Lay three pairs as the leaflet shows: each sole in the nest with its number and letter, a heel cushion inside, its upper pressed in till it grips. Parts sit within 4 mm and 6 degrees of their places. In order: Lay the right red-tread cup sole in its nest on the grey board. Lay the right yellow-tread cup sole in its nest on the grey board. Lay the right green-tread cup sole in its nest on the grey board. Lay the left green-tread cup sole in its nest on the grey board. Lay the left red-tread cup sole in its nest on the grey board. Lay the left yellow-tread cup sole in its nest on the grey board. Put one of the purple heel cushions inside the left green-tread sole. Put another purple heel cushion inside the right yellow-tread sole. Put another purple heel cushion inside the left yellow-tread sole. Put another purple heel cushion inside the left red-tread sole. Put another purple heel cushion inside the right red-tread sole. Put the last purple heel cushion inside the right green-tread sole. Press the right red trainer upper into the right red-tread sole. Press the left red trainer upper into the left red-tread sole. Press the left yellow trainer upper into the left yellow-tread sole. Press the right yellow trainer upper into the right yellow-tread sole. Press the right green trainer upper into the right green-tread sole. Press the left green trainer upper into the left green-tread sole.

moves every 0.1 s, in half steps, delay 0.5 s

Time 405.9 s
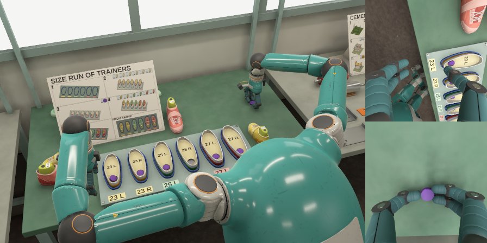C543 R579753553500600500474500597021t500481629i512519630m488519631e642684515 L425718416500600499489501599072t500545646i512457647m488456646e443669343

R495458495t500501500 L459498528500414500500
R481438479498500500500i500499500 L459500528500416500500
R465424458496500499500 L459500528500416500500
R442422434494500499500 L459500528500414500500e491500539
R427428415492500499500e456472511 L461500528502414500500
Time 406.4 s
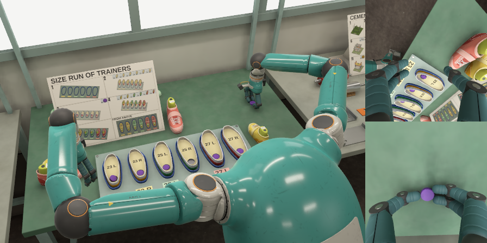C543 R579752553500600500474500597021t500481629i512519630m488519630e642684515 L414718423500600500420500560072t500545646i512457647m488456646e439669352

R420444406492500497500e449476512 L461498530502416502500
R419462403490500496500e439484514 L459502528500416500500
R419482401490500496500e431494515 L459502528500414500500
R417492401492502499500e427494512 L459500530500414500500
R417500401490502498500 L459500528500416500500
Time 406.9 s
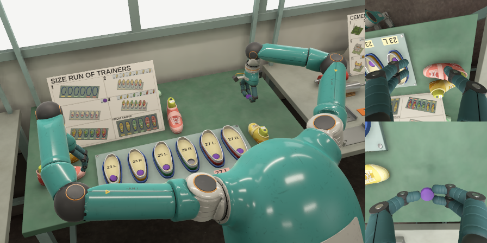C543 R569734541500600497474503597020t500481629i512518630m488519630e640679515 L403718431501600500401501484072t500545646i512457647m488456646e435671364

R417498401490500498500t500502500 L461500528500416500500
R417502401490500498500 L461504528500416500500
R417500401492500501500i500499500m500498500 L461508528500418500500
R417500403492500499500t500501499e401498485 L466520523500428500500
R419504403490500498500e398494477 L472530520500444502500
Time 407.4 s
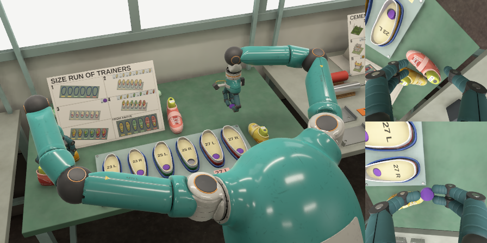C543 R547727514503599490475510596020t500481629i512518630m488519630e622675518 L391717439501600500444500417072t500545646i512457647m488456646e433671376

R419516403490500498500 L482528511502464502500
R421532404492500499500t500502499i500499500 L493518507502482500500
R431550415494500501500 L498508502500494500500
R446560434494500501500
R468548460
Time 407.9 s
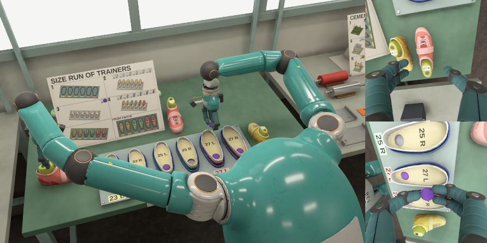C543 R524727486505598482475519595019t500482629i512518630m488519630e596675517 L381721446501600500514499401072t500545646i512457647m488456646e433673392

R485526481
R495510493
R498504500
hold
hold
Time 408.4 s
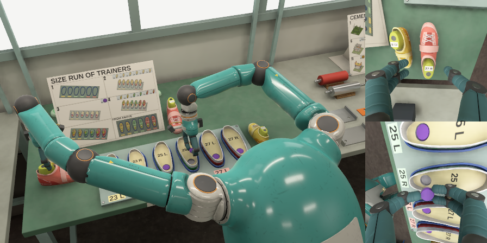C543 R506738464507597476475525594019t500482629i512518630m488519631e571681509 L380724447500600500526500404072t500545646i512457647m488456646e433675396

R500500498
R501502494
R503506492
R503510494498502500500
R501514496
R500518498500500500500
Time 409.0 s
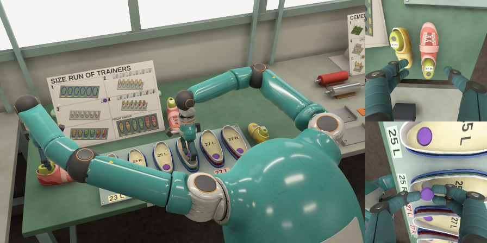C543 R505741462506597475476525594019t500482629i512518630m488519631e569683508 L380724447500600500526500403072t500545646i512457647m488456646e433675396

R500516500
R500512500
R500508500
R500504500t500501500m500498499
Rm500499500
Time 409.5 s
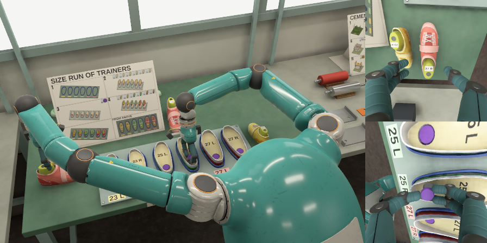C543 R505743461506597475476526594019t500482629i512518630m488519631e569685508 L380724447500600500526500403072t500545646i512457647m488456646e433675396

R500496500t500499500i500501500m500501500
R500488500t500498500i500503500m500503500
R500476502504500501500t500497500i500504500m500504500
R500446502523500506500m500503500e492440487
R500418502543500511500t500497500m500501500e490402474
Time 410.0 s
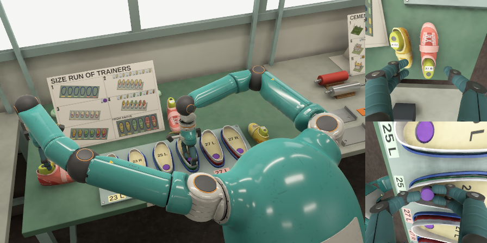C543 R505746461506597475476526594019t500482629i512518630m488519631e569686508 L380724447500600500526500403072t500545646i512457647m488456646e433675396

R500406500537500510500e494406473
R500412500518500503500
R500434502506500501500
R500468502
R498486500
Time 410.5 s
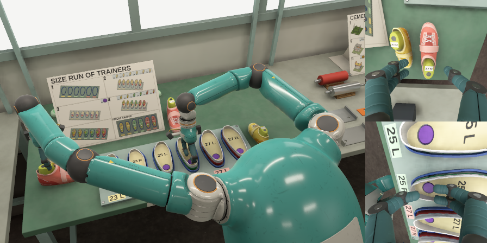C543 R505740461505598482476518595025t500479629i512521630m488522631e568680507 L380724447500600500526500403072t500545646i512457647m488456646e433675396

hold
hold
hold
hold
R506500503 L503504496
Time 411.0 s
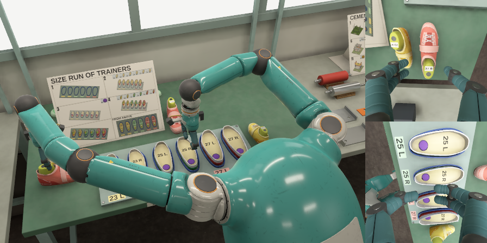C543 R505720462499600500475500597027t500477629i512522630m488522631e568664502 L380724447500600500526500403072t500545646i512457647m488456646e433675396

R515500507 L505510495
R538500514 L505524493
R565500525 L505540493500498500500
R589500535 L503554496
R607500540e603494541 L502562498
R614500543 L502558500
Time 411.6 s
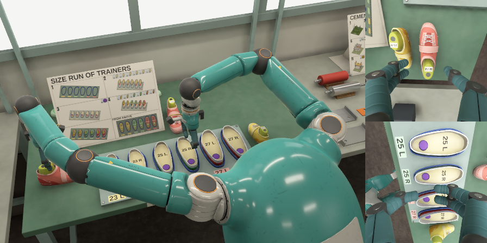C543 R506720462500600500475500597027t500477629i512522630m488522631e568664502 L380725446500600500526500403072t500545646i512457647m488456646e433675395

R618498544 L500546500t500496500i500504500m500504500
R618500544 L500530500t500488500i500512500m500512500
R616500544 L500514500m500512500
R616500544 L500504500t500488500i500512500m500512500
R618500546e648504474 Lt500488500i500512500m500512500
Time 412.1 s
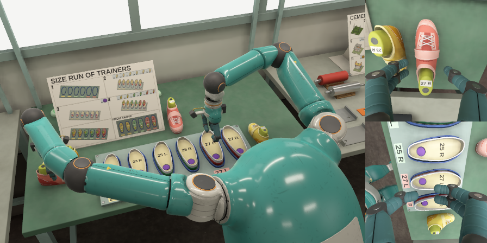C543 R528720471499600500475500597027t500477629i512522630m488522631e587664512 L381738445500600500527500404072t500545646i512457647m488456646e432679391

R616500546 Lt500494500i500512500m500512500
R616498544 Lt500488496i500510497m500507498
R616498544 L500494500500502500500t500475491i500519494m500516495
R616500546 L504480499500504500500t500464484i500526490m500523491
R618500546 L522448504502516500500t500466486
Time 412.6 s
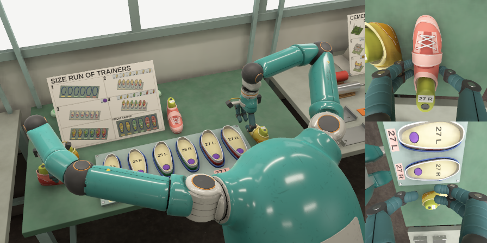C543 R560720483499600500475500597027t500477629i512522630m488522631e624666516 L381744445500600500527500404047t500533646i512469647m488469647e431681390

R618498544 L543422509500534502500t500465485i500529490m500526491
R616498544e579506390 L571406514500554502500
R612500543 L590406517500572500500
R595500536 L602428519500582500500
R576500529 L608456522498586500500e505480483
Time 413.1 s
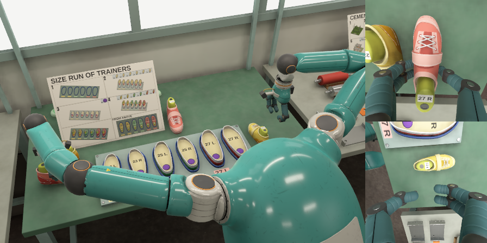C543 R592720496499600500475500597027t500477629i512522630m488522631e664668497 L382741445500600500524500403042t500530645i512470647m488472647e431681390

R548500518 L610480522498588500500e504486488
R523500510 L610494522498588500500e503490494
L610498522500588498500
L612498523500586498500
R500500500 L612500523498586500500
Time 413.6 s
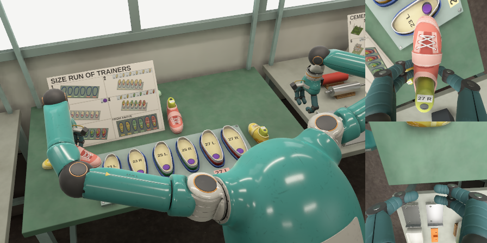C543 R621720506499600500475500597027t500477629i512522630m488522631e684669469 L404719450499600501464500407042t500530645i512470647m488472647e432672382

L610500522498586500500
L608498522500588500500
L608498520500588498500e507492544
L610498522500586498500
L610498522500586500500
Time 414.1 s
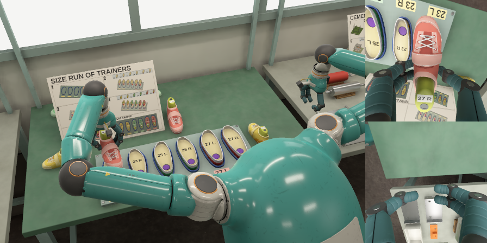C543 R626720508500600500475500597027t500477629i512522630m488522631e686669464 L434718457500600500407500465042t500530645i512470647m488472647e433670382

L610498522500586500500
L608500522498586500500
L608500520498586500500e529494580
L608498522500588500500
L608498522500588500500
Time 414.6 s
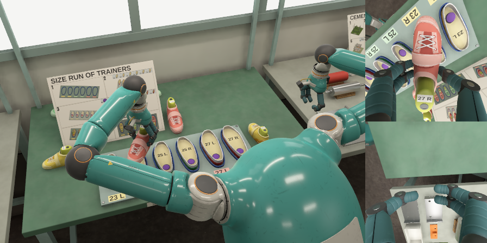C543 R626720508500600500475500597027t500477629i512522630m488522631e686669464 L464718463500600500411500546042t500530645i512470647m488472647e434669393

L608498522500586500500
L610498522500586500500
L610498522500586500500
L608498522500586500500e574498577
L608500522500588500500
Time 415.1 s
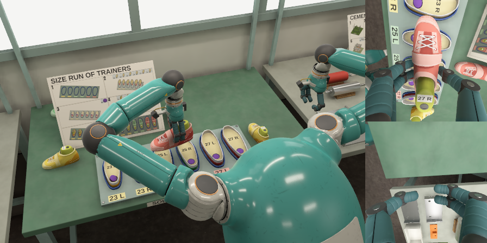C543 R626720508500600500475500597027t500477629i512522630m488522631e686669464 L494718469500600500474500597042t500530645i512470647m488472647e441668414

L608508520500588500500
L606520522500584498500
L592538519500572498500
L573550514502558500500
L545542510502538500500
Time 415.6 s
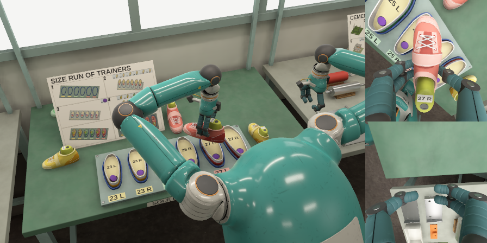C543 R626720508500600500475500597027t500477629i512522630m488522631e686669464 L524718476499600499554501584042t500530645i512470647m488472647e458670438

L522524504500520498500
L506510501
hold
hold
L500498500
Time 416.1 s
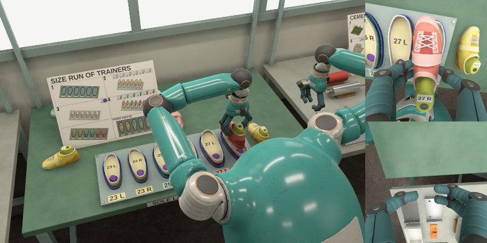C543 R626720508500600500475500597027t500477629i512522630m488522631e686669464 L549727481499600500595501532042t500530645i512470647m488472647e479676454

hold
Rt500494507i500506506m500506506 Lt500466486i500530489
Rt500479515i500522515m500522515
Rt500464517i500540517m500540516
Rt500459510i500545509m500544509
Ri500531502
Rt500481498i500516498m500516498
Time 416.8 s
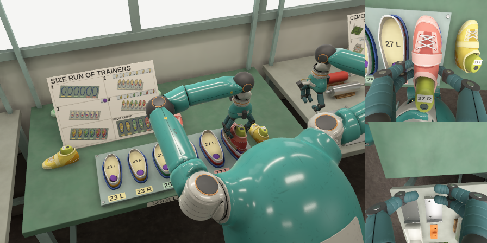C543 R626720508500600500475500597028t500477629i512522631m488522631e686669464 L551730481500600500596500527042t500530645i512470647m488472647e481678455

hold
Rm500502500
hold
L502498500
L504500501502498502500
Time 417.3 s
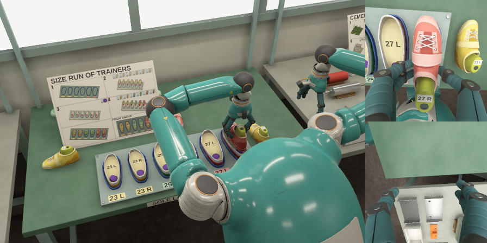C543 R626720508500600500475500597122t500432647i512571647m488571647e686669464 L551730481500600500596500528042t500530645i512470647m488472647e481678455

L504506501
L504512499500498502500
L502518498
L500522500
L500524500
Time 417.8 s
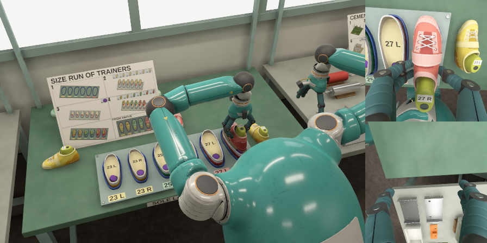C543 R626720508500600500475500597126t500425645i512574647m488574647e686669464 L551730481500600500596500528042t500530645i512470647m488472647e481678455

L500526500
L500524500
L500522500
L500528500
L500530500i500529490
